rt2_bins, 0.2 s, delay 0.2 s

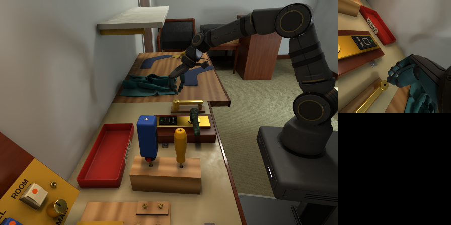R 519 -165 113, 0 0 -100, 93 37 0, 4, tips 13 30 104, 21 46 106, 6 47 105. Base. Camera 413 595 487, 16 -83 -53, -99 -17 -3

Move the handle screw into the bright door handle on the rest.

0 128 128 124 128 128 128 255 128 128 128 128 128 128 128 128 128 128 128 128
